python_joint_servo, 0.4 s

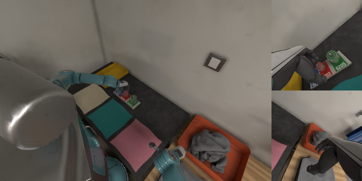R joints 101 43 -119 120 -140 64 -84, 470 -170 177, 0 0 -100, 100 0 0, 60, tips 15 9 124, 21 84 125, 4 84 125. L joints 12 62 -23 123 26 -79 66, 426 374 142, -1 0 -100, -91 -42 0, 62, tips 15 -8 125, 21 -85 125, 4 -86 126. Torso joints 377. Base. Camera 215 -224 903, 30 57 -76, 89 -45 1
right.servo_j([1.759, 0.745, -2.084, 2.098, -2.439, 1.119, -1.464])
right.gripper.move(0.060)
right.move_thumb(0.015, 0.009, 0.124)
right.move_index(0.021, 0.084, 0.125)
right.move_middle(0.004, 0.084, 0.125)
left.servo_j([0.212, 1.086, -0.396, 2.150, 0.458, -1.372, 1.159])
left.gripper.move(0.062)
left.move_thumb(0.015, -0.008, 0.125)
left.move_index(0.021, -0.085, 0.125)
left.move_middle(0.004, -0.086, 0.126)
torso.move(0.377)
base.move(0.000, 0.000, 0.000)

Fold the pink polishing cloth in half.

right.servo_j([1.758, 0.741, -2.084, 2.090, -2.437, 1.115, -1.467])
left.servo_j([0.219, 1.080, -0.400, 2.142, 0.457, -1.372, 1.154])
left.gripper.move(0.063)
base.move(-0.041, -0.017, 0.129)
